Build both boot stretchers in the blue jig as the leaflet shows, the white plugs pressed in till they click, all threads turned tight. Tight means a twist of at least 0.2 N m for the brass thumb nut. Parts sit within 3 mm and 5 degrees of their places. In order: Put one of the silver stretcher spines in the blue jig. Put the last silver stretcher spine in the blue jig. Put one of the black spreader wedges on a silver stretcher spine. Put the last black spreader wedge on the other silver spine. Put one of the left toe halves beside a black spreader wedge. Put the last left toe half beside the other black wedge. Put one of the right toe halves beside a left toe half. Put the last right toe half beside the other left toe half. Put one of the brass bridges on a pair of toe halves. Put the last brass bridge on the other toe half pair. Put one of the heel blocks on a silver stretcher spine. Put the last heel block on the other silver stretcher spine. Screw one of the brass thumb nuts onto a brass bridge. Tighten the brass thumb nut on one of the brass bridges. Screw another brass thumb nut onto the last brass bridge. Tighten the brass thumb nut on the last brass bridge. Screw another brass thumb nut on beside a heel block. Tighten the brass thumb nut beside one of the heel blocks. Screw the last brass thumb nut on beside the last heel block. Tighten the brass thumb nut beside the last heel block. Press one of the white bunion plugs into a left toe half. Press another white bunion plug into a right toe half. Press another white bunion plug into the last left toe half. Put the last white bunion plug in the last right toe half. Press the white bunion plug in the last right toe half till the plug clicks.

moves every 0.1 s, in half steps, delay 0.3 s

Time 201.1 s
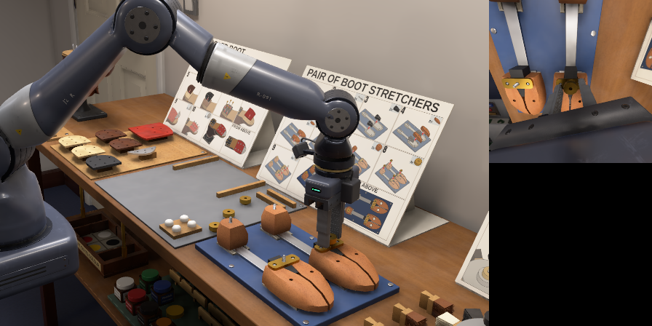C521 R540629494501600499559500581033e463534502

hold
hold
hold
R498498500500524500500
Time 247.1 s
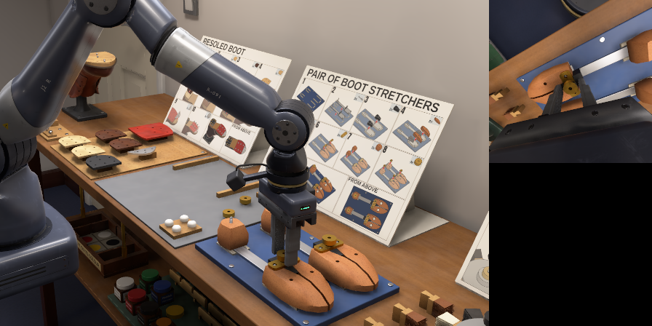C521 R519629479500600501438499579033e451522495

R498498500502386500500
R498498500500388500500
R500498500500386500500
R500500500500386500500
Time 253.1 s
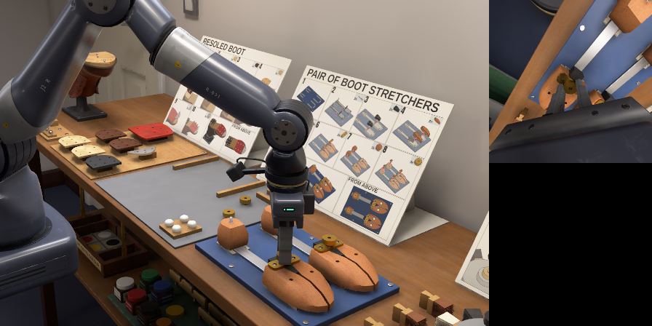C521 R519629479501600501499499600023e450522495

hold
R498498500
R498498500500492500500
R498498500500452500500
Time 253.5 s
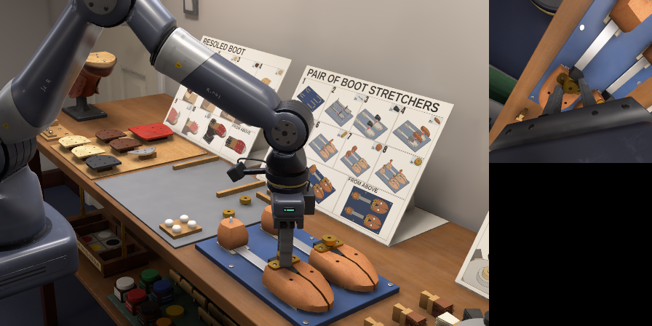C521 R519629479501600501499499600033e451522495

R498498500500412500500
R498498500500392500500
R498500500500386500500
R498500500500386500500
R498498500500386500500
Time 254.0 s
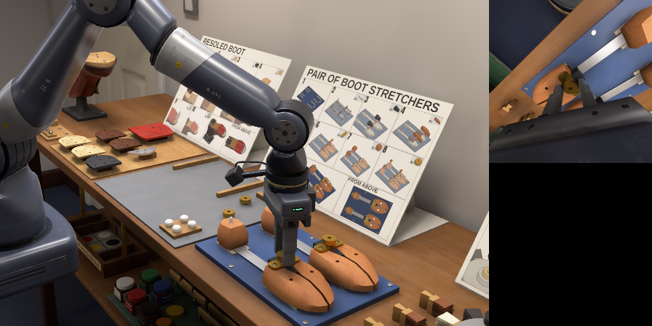C521 R519629479500600501457499590033e451522495

R500498500500386500500
R500498500500386500500
R500498500502386500500
R498498500502386500500
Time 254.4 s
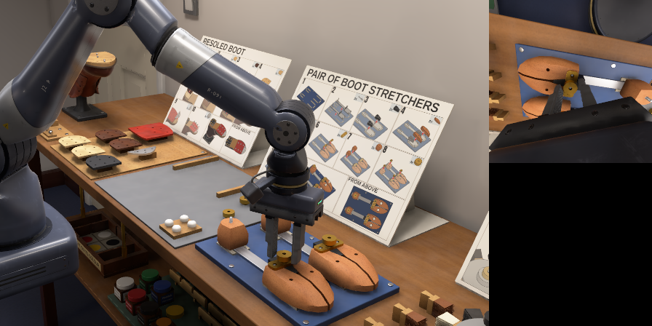C521 R519629479499600501401499517033e451522495

R498500498500386500500
R498500500500388500500
R500498500500388500500
R498498500500386500500
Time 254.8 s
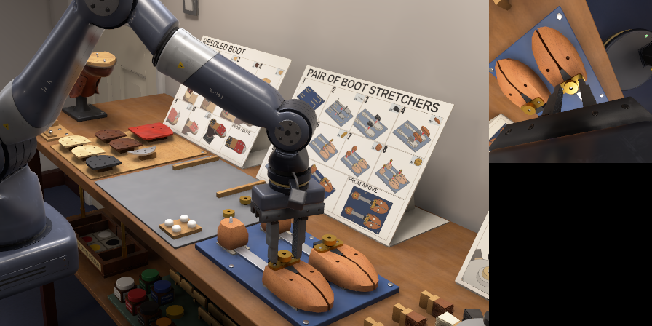C521 R519629479498600501416499445033e451522495

R498498500500388500500
R498500500500388500500
R500498500500388500500
R500498500500386500500
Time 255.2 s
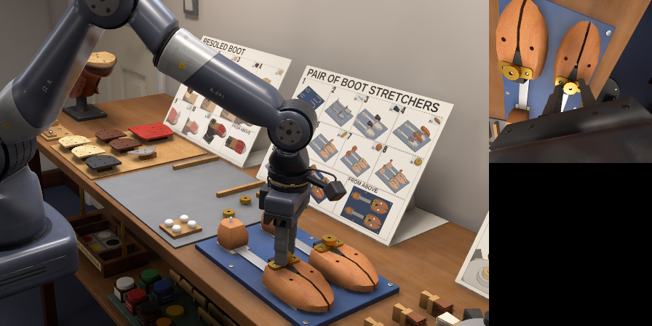C521 R519629479498600500496500400033e451522495

R500498500500386500500
R498500500500386500500
R498498500500386500500
R498498500500386500500
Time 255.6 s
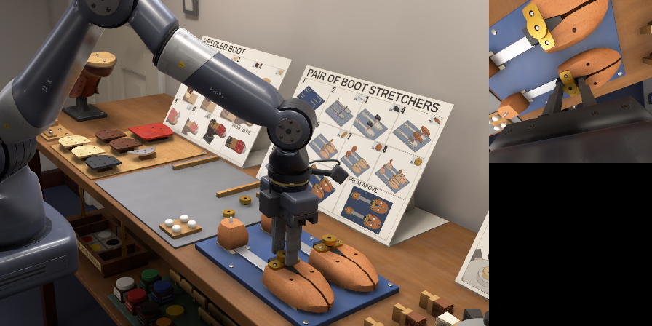C521 R519629479498600499564500423033e451522495

R498498500500386500500
R498498500500386500500
R498498500502388500500
R500500500502394500500
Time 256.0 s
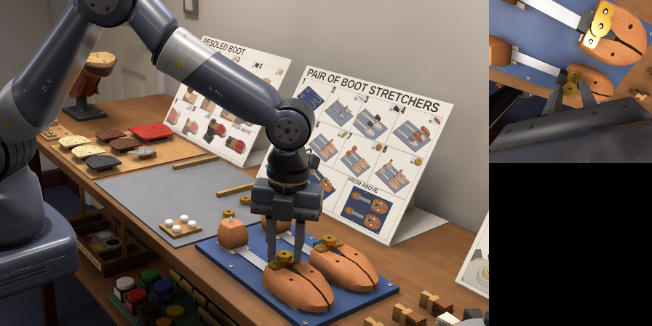C521 R519629479499600499600501497033e451522495

R500500500500434500500
R498500500500476500500
R498498500
hold
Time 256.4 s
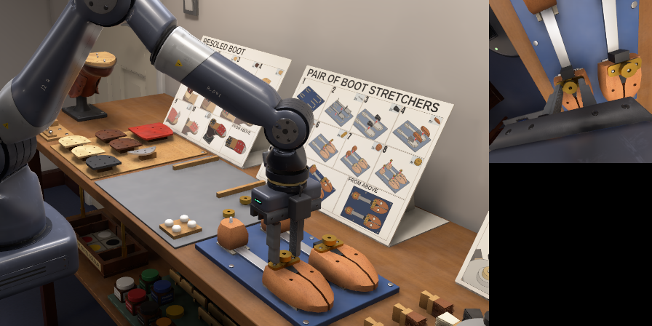C521 R519629479500600500573500568033e451522495

R498498500500500498467
hold
hold
hold
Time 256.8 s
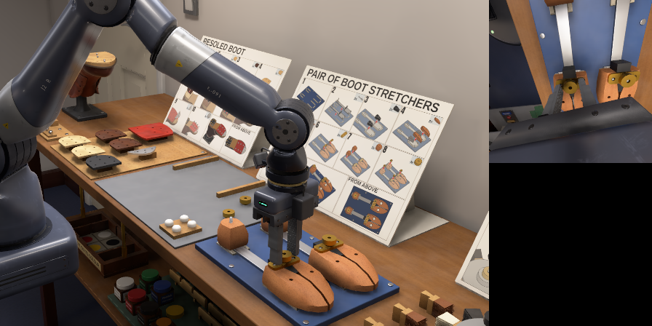C521 R519629479500600500570500571033e450522495

R500500500500508500500
R500500500500546500500
R500500500500588500500
R500500500500610500500
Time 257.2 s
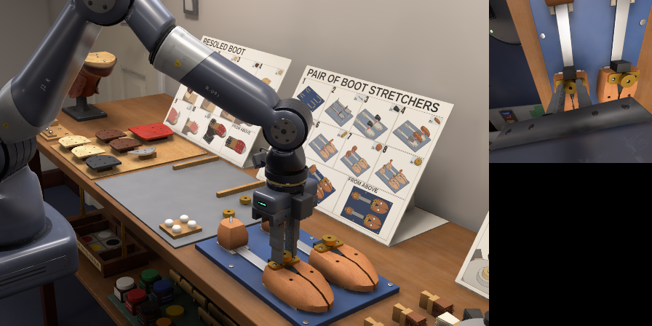C521 R519629479501600500570499571023e450521495

R500500500500614500500
R500500500500612500500
R500500500500610500500
R498500500500610500500
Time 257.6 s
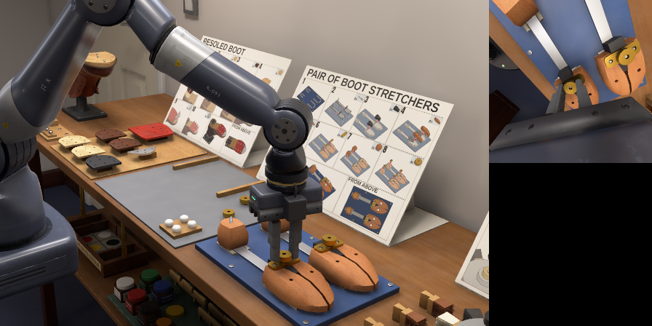C521 R519629479500600499600500504023e450522495

R498500500500614500500
R498500500500614500500
R498500500500612500500
R498500500500612500500
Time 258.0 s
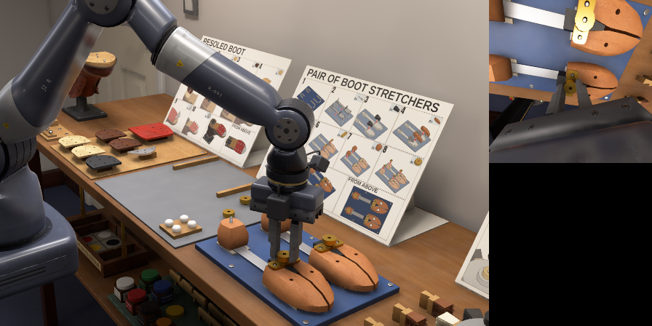C521 R519629479499600499570500429023e451522495

R498502500500614500500
R500502500500612500500
R500502500500612500500
R498502500500612500500
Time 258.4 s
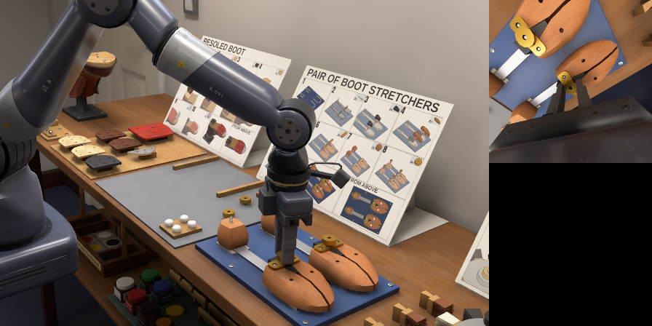C521 R519629479498600500506500400023e451522495

R498502500500614500500
R498502500500612500500
R498502500500614500500
R500502500500612500500
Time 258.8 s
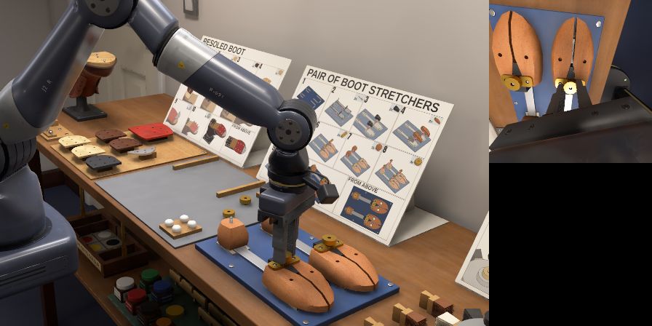C521 R519629479498600501430499429023e451522495

R500502500500614500500
R498502500500614500500
R498502500500606500500
R500502500500568500500
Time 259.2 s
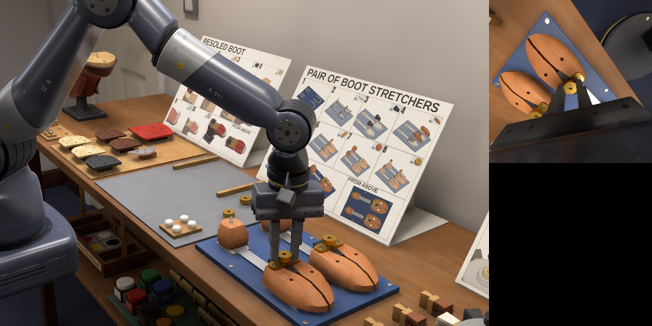C521 R519629479499600502401499514023e451522495

R500502500500528500500
hold
hold
R500502500500504500510
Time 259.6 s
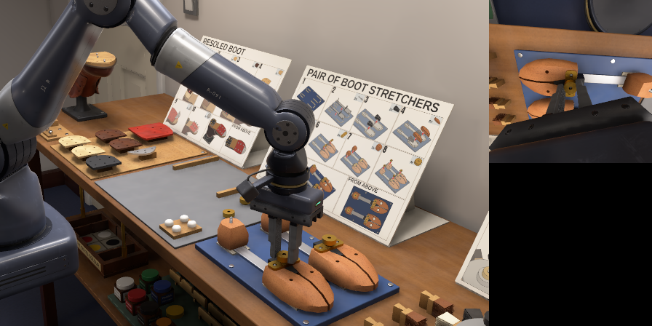C521 R519629479500600502420499559023e451522494

R500502500500502500509
hold
hold
hold
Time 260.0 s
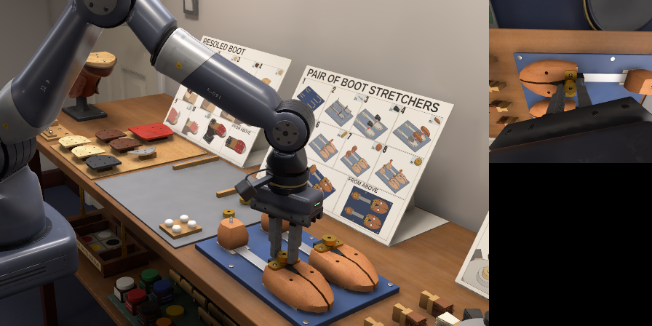C521 R519629479500600502420498560030e451522494

hold
R498482502
R497466507
R488452526
R480452548500496500507
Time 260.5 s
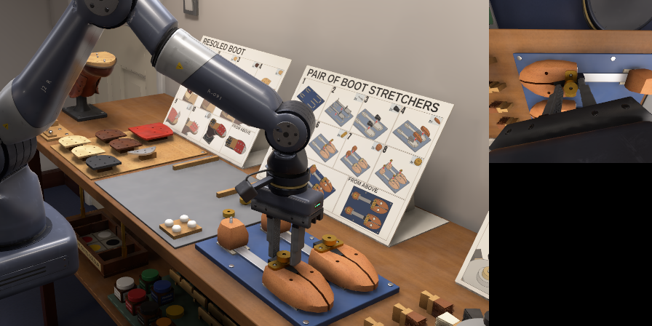C521 R519627479500600502420499560032e450522495

R479466546500472500500
R485488533500446500500
R488498526500434500500
R488500528500432500500
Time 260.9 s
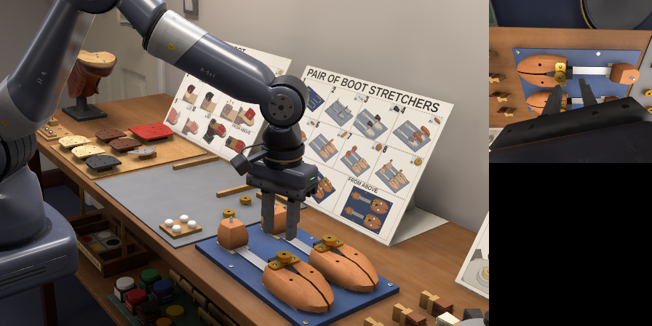C521 R516619487500600502415499553039e445516499

R486502535500432500500
R483504541500432500500
R482504548500434500500
R478506550500434500500
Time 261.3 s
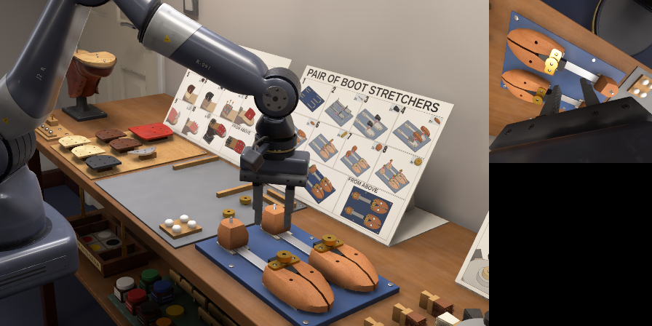C521 R513619495499600501400499499039e443515502

R478508552500432500500
R478508552500432500500
R478506552500434500500
R478506552500432500500
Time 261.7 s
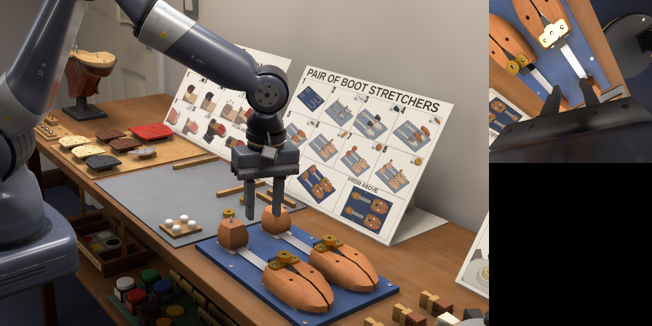C521 R510621504499600501410499456039e441513507

R479508554500432500500
R478508552502434500500
R478506552502432500500
R478506552500432500500
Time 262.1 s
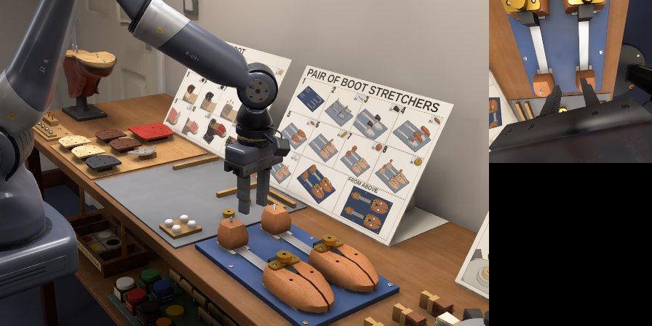C521 R505622516499600500443499418039e438512512

R480506552500432500500
R482508548500434500500
R484508539500434500500
R485506533500432500500
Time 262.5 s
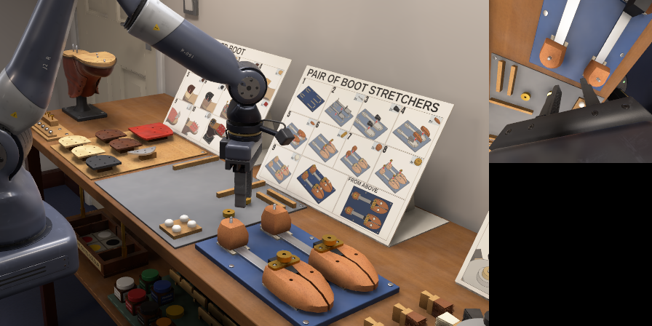C521 R500624528499600500497500400039e436511517

R488506526502432500500
R490508526502436500500
R484522539500454500500
R480538550500474500500
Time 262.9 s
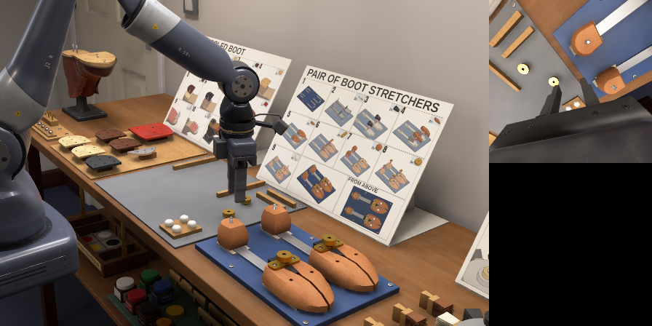C521 R498626535500600500540500408039e436511520

R484542539500488500500
R491536518
R497520505
hold
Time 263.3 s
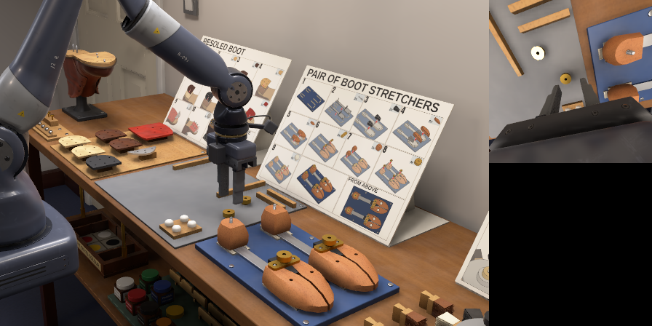C521 R494633544499600499561500421039e438513525

hold
hold
hold
hold
R500500498
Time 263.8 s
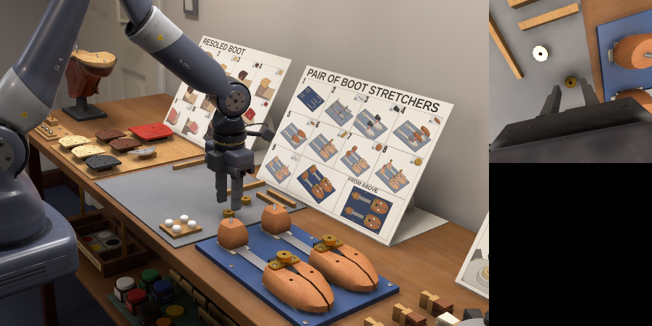C521 R494635544500600500560500420039e439514526

hold
R500500498
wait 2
R498504498
R498510498500502500500
R500518498
R500522500500502500500
R500520500
